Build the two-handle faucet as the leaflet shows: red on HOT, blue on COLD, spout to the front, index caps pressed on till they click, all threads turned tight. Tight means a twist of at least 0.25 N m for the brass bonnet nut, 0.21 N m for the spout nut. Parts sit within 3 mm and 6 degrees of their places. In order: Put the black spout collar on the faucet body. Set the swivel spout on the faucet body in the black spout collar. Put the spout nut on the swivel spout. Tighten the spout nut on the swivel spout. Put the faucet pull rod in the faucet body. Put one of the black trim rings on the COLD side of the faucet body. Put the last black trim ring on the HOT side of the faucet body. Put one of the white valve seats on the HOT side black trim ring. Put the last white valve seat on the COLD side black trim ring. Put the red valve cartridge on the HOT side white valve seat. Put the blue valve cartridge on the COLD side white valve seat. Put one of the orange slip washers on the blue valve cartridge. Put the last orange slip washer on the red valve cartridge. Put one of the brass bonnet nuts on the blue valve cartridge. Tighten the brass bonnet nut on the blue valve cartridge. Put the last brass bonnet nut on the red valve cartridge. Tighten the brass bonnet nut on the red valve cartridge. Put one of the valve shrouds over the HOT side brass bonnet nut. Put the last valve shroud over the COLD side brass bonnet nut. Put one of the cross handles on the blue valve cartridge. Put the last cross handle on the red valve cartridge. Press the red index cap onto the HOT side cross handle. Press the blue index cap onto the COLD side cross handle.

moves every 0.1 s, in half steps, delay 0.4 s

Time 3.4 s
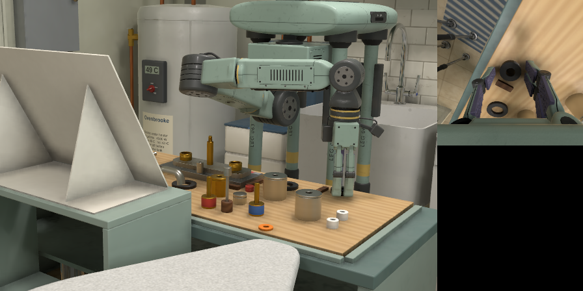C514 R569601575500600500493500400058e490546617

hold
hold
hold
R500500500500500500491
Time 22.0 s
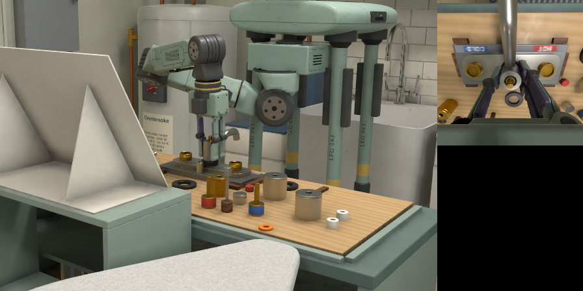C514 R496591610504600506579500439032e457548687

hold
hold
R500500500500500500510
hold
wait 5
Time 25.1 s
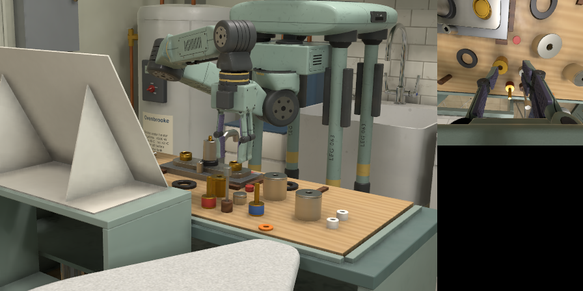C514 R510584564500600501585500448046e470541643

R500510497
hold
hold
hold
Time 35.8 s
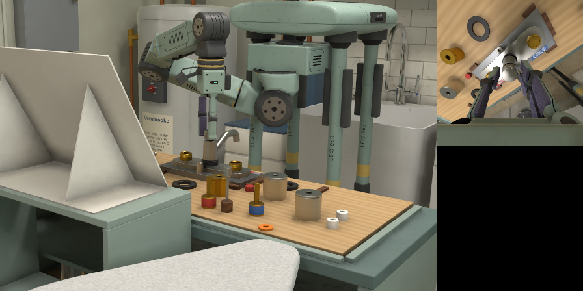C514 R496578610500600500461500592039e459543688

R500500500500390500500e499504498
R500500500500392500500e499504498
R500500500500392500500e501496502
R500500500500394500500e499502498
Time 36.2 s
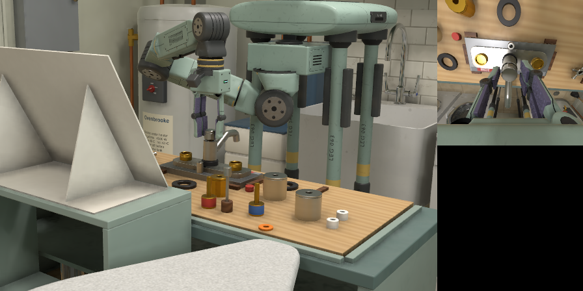C514 R496578610500600500407500537039e459542688

R500500500500394500500e499504498
R500500500500390500500e501498502
R500500500500392500500e501496504
R500500500500392500500e501498502
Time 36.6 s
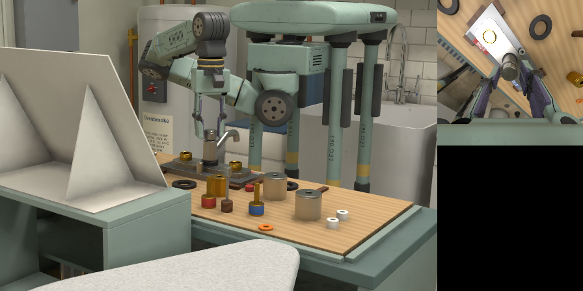C514 R496578610500600500409500458039e458543688

R500500500500392500500e500500500
R500500500500392500500e499502498
R500500500500394500500e500500500
R500500500500392500500e500500500
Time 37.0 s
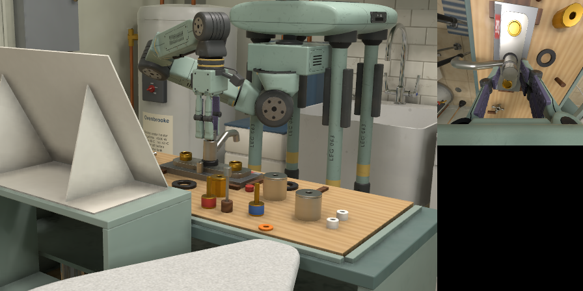C514 R496578610500600500468500405039e459543688

R500500500500394500500e499502498
R500500500500390500500e500500500
R500500500500392500500e504492505
R500500500500406500500e500500500
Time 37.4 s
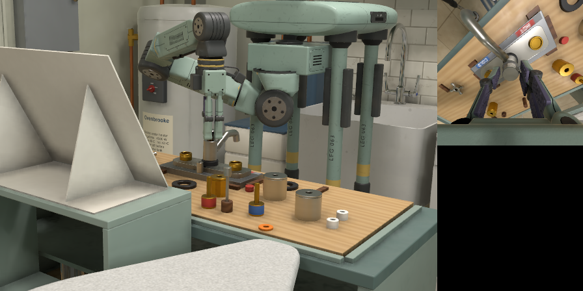C514 R496578610500600500537500407039e459543688

R500500500500450500500
hold
hold
R500500500500500500479
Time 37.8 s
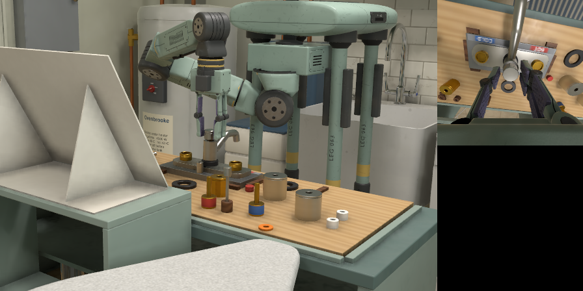C514 R496578610500600500593500462039e459543688

R500500500
hold
hold
hold
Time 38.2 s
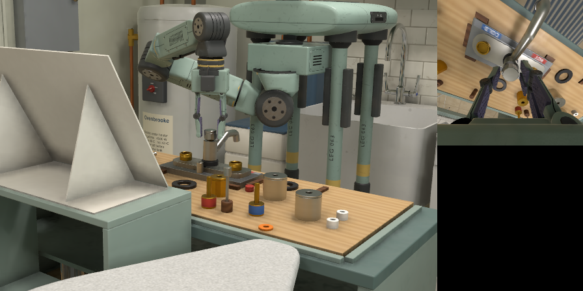C514 R496578610500600500599500483039e458544688

hold
R498500501498504501500
R498500501498538501500
R498500501500582500500e520454522
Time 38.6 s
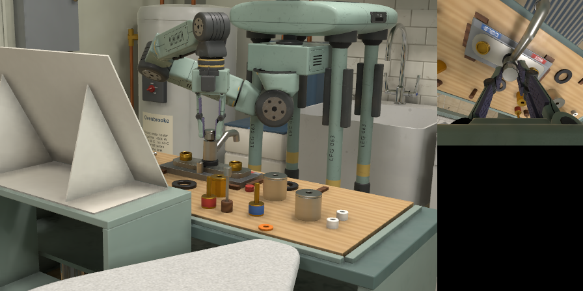C514 R496578610500600500599500484028e458544688

R498500501501606502500
R498500501501610502500e517466515
R498500501500610500500e504494502
R498500501500612500500e505490503
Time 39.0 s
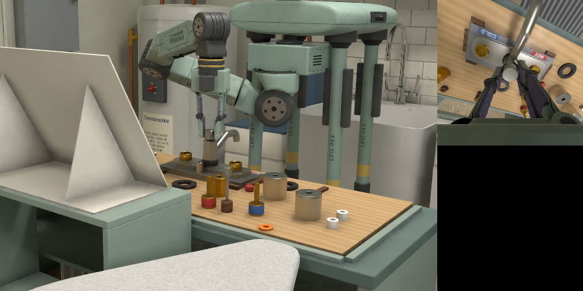C514 R496578610500600500594500465028e459542689

R497500500500612500500e506490501
R497500500500612500500e502498499
R498500501500614500500e500500500
R498500501502614499500e502496499
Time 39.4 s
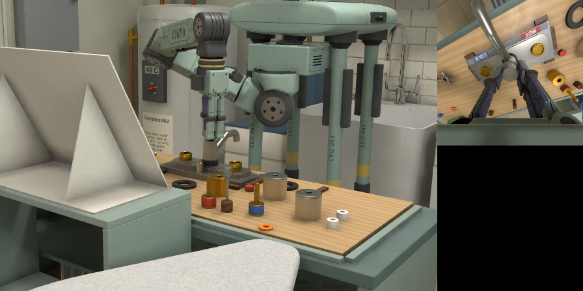C514 R496578610500600500539499408028e462535692

R498500501502612499500e499502498
R498500501500612500500e497506497
R498500501500612500500e499502498
R498500501502610499500e501496502
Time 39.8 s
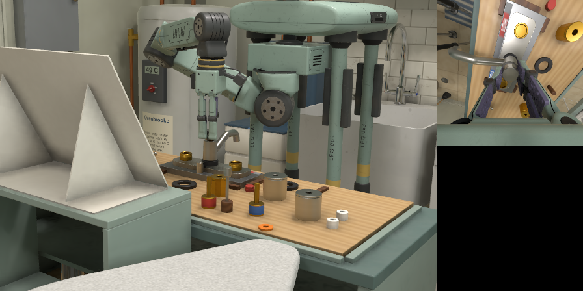C514 R497578610500600500458500409028e463534693

R498500501502614499500e500500500
R498500501500614500500e499506498
R498500501500612500500e497506500
R498500501500614500500e500500500
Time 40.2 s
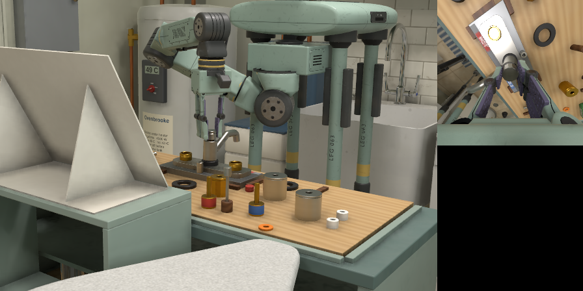C514 R496578610500600500405500469028e463534692

R498500501500612500500e498500501
R498500501500612500500e497504500
R498500501500612500500e498504501
R498500501500614500500e504496505
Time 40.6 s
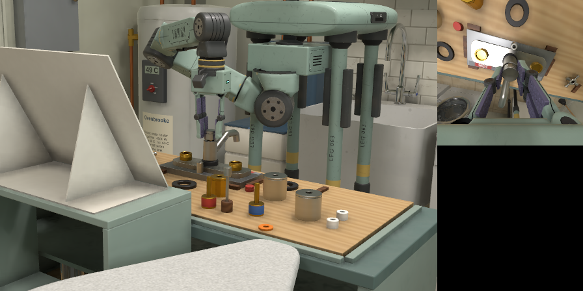C514 R496578610500600500419500558028e463535692

R498500501500612500500e503496503
R498500501500610500500e501496504
R498500501500602500500e500498503
R498500501500588500500
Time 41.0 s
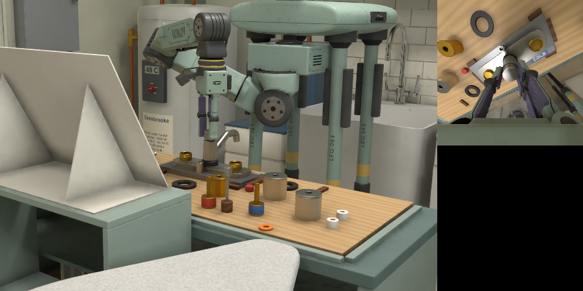C514 R496578610500600500488500599028e463534692

R498500501500558500500
hold
hold
R498500501500500500511
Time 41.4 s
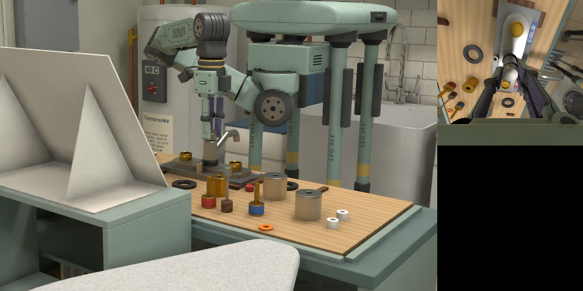C514 R496578610500600500551500586028e463534692

hold
hold
hold
R502500499500498500500
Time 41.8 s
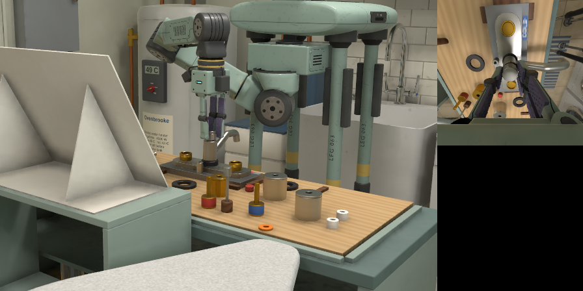C514 R496578610500600500565500576028e465531694

R502500499500464500500e486526489
R500500500500422500500
R500500500500398500500
R500500500500394500500
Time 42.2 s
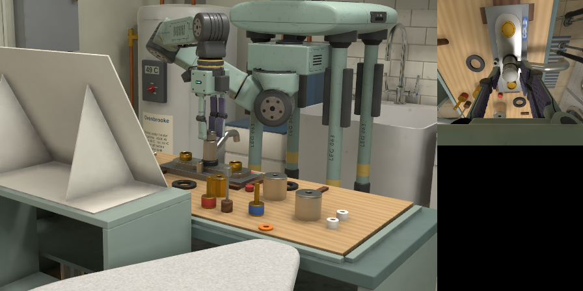C514 R496578610500600500565500576039e465531694

R500500500500392500500e486532483
R500500500500394500500e499504498
R500500500500390500500e499504498
R500500500500390500500e499502498
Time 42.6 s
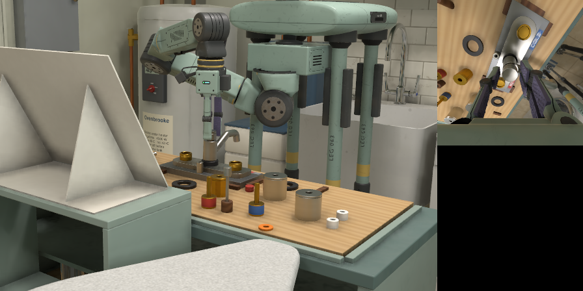C514 R496578610500600500503500600039e459542689

R500500500500392500500e501494502
R501500502498394501500e499504498
R500500500500390500500e499504498
R500502500500392500500e503496503
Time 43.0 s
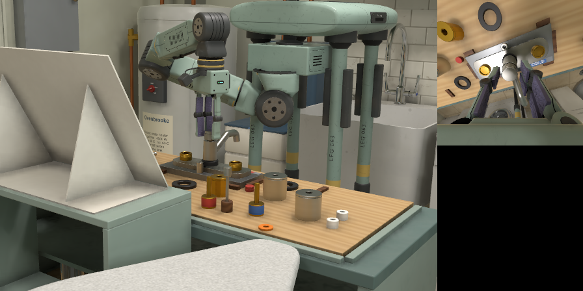C514 R496578610500600500437500578039e459543688

R500500500500394500500e499502498
R500500500500390500500e497504500
R499500498500390500500e501496502
R500500500500392500500e503494503
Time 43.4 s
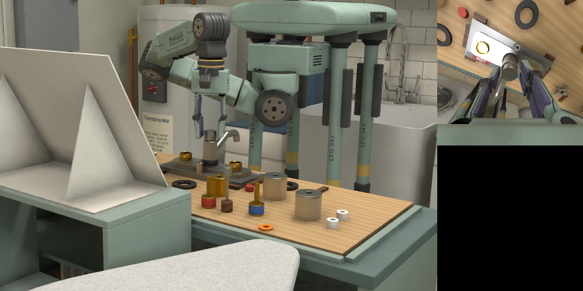C514 R496578610500600500400500500039e459543688

R501500502500394500500e500500500
R500500500500394500500e500500500
R500500500500392500500e500500500
R500500500500390500500e499502498
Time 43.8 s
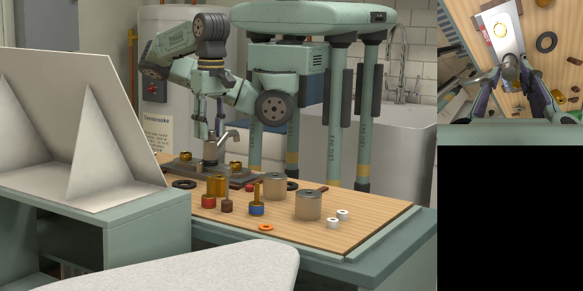C514 R496578610500600500432500427039e459543688

R500500500500392500500e500500500
R500500500500390500500e501498502
R500500500500392500500e500502500
R500500500500394500500e498502501
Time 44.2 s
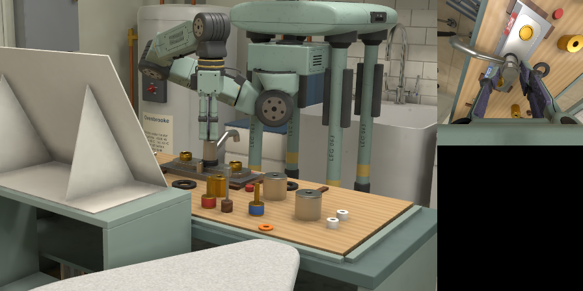C514 R496578610500600500504500400039e458543688

R500500500500390500500e500500500
R500500500500394500500e500500500
R500500500500426500500
R500500500500472500500
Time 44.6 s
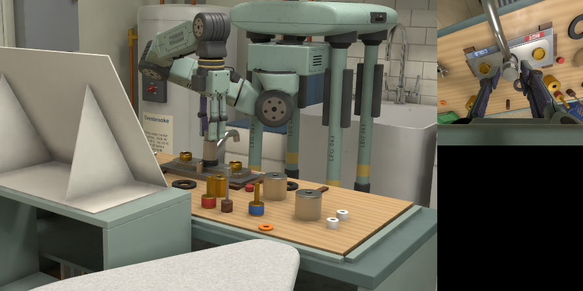C514 R496578610500600500575500434039e458544688

hold
hold
R500500500500500500479
hold
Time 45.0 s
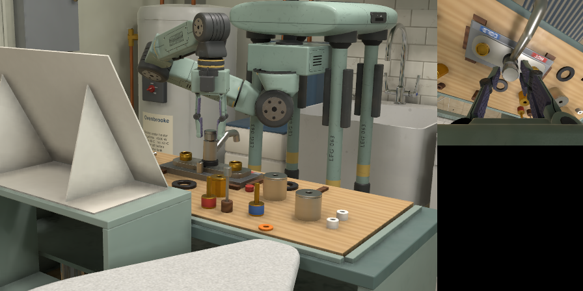C514 R496578610500600500598500481039e458545687

hold
hold
hold
hold
R500500500500518500500
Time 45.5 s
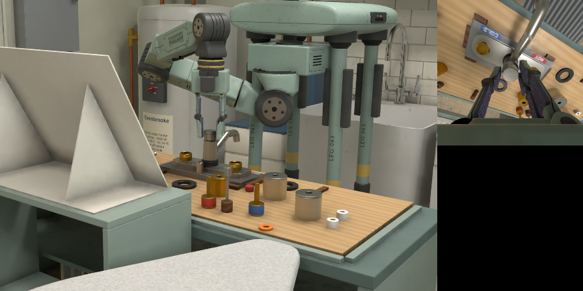C514 R496578610500600500598500481029e458545687

R500500500500560500500e515462519
R500500500500596500500
R499500498500610500500
R499500498500610500500e514472514
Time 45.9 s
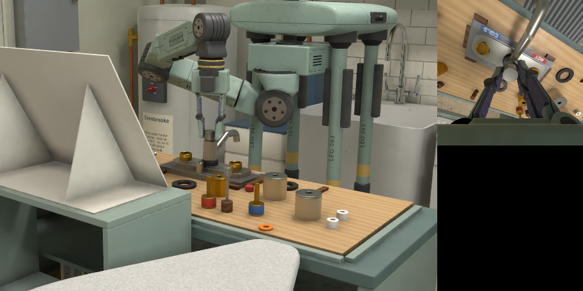C514 R496578610500600500598500480028e458545687

R497500500498610501500e501498504
R497500500498610501500e496508501
R497500500498612501500e500502503
R497500500498614501500e500500503
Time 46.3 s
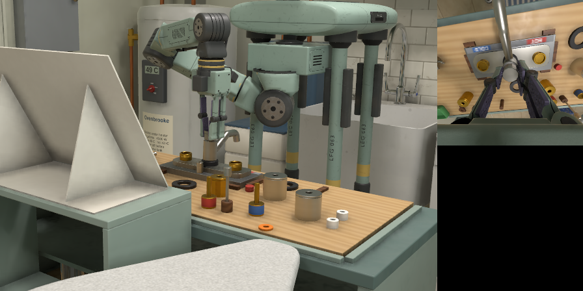C514 R496578610500600501563501422028e462535692

R497500500498612501500e497506500
R497500500498610501500e496508501
R497500500498610501500e500500503
R497500500498612501500e501498504
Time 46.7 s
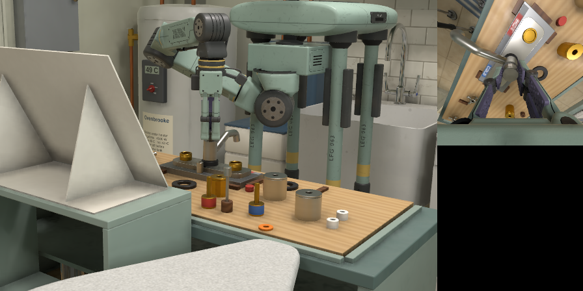C514 R497578610500600501485501401028e463534692

R497500503498610501500e504496505
R497500503498612501500e505494503
R497500503501610502500e503496503
R497500503501612502500e499502498
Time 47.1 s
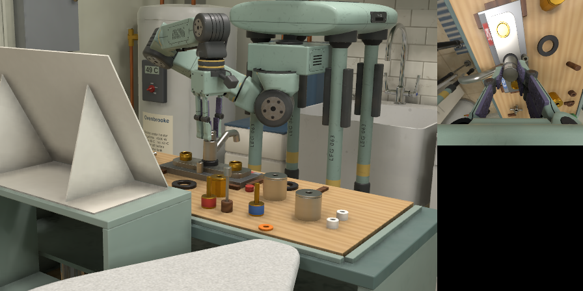C514 R497579610501600500412501452028e462535692

R497500503501612502500e497504497
R498500501501610502500e500498500
R498500501501612502500e503496500
R498500501501612502500e499502498
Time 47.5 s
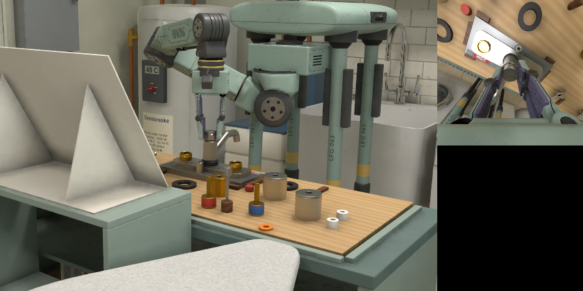C514 R496579610501600500406501534028e463534693

R500500503503612500500e497504497
R500500503502612499500e500498500
R500500503502612499500e502496499
R500500503503606500500e509482505
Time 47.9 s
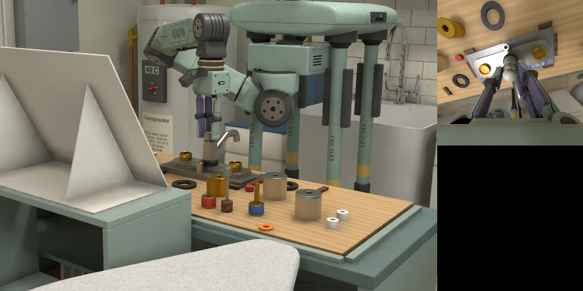C514 R496579610500600499460501592028e463535693

R500500503503588500500e506490501
R500500500502566499500e502498499
R500500500502534499500
R500500500502510499500
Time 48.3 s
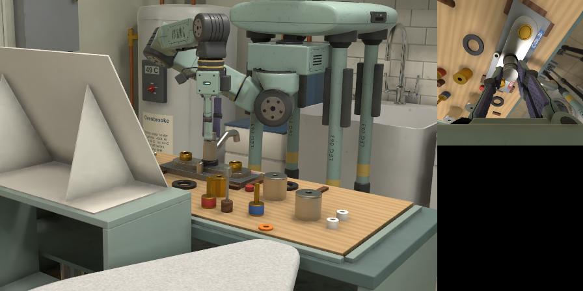C514 R496579610500600499540501592028e463533693

hold
hold
R500500500502500499511
hold
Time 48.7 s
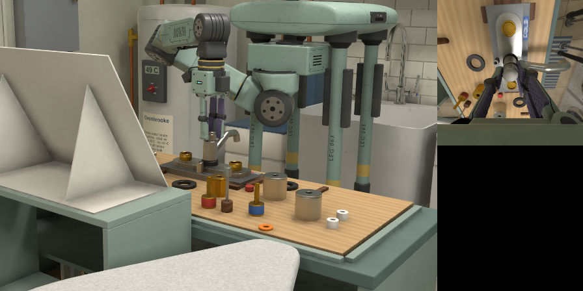C514 R496579610500600499565501576028e464533694

hold
hold
R500500500500482500500
R500500500500442500500
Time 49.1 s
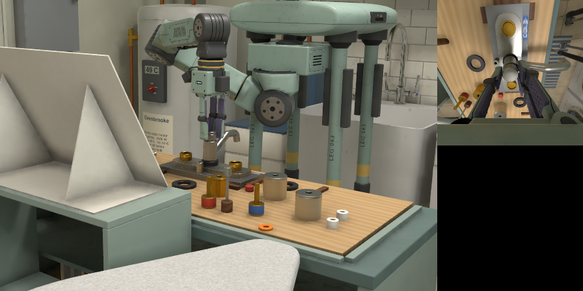C514 R496579610500600500566500575036e464533693

R500500500500408500500e473554476
R500500500500392500500
R500500500500392500500e486532483
R500500500501392502500e498504494
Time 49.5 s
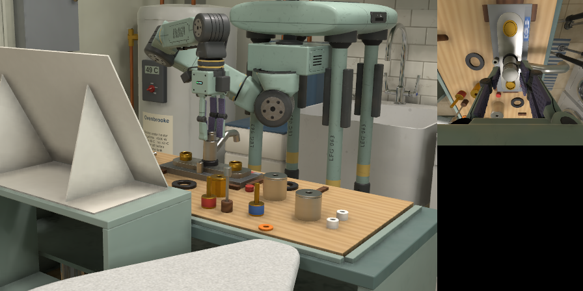C514 R496579610500600500550500586039e462535692

R500500500501390502500e498504494
R500500500500394500500e500500500
R500500500500392500500e501496507
R501500502500394500500e499504498
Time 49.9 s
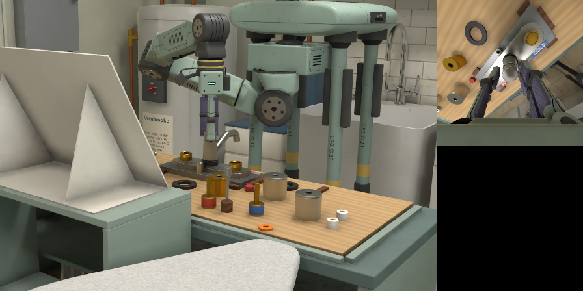C514 R496579610500600500472500596039e459543688

R500500500500394500500e499504498
R499500498500390500500e501496504
R498500501500390500500e500500500
R501500502500392500500e498504501
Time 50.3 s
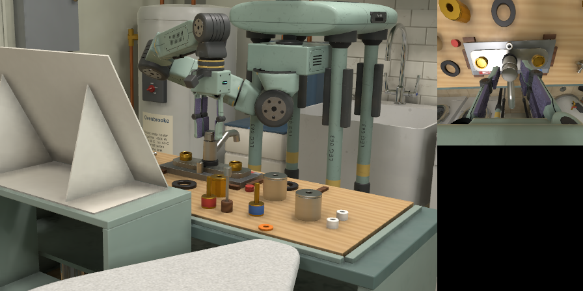C514 R496579610500600500412500548039e459543688

R500500500500392500500e501498502
R500500500500392500500e501496502
R500500500500394500500e501496502
R500500500500392500500e500500500
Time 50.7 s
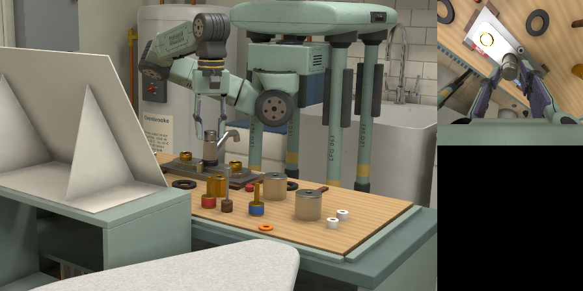C514 R496579610500600500402500478039e459543688

R500500500500392500500e499502498
R500500500500392500500e500500500
R500500500500392500500e500500500
R500500500500390500500e499504498
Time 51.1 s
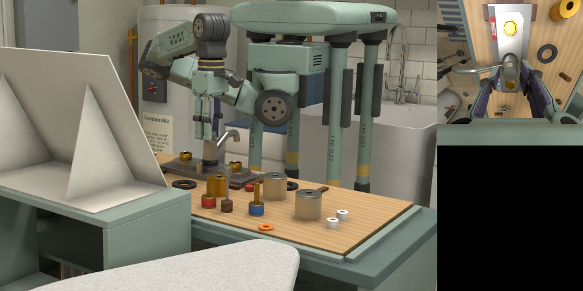C514 R496579610500600500447500415039e459543688

R500500500500390500500e500500500
R500500500500394500500e500500500
R500500500500392500500e500500500
R500500500500392500500e500500500
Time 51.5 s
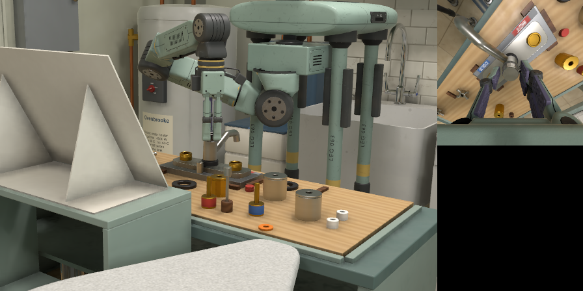C514 R496579610500600500526500403039e459543688

R500500500500410500500
R500500500500452500500e495512494
hold
hold
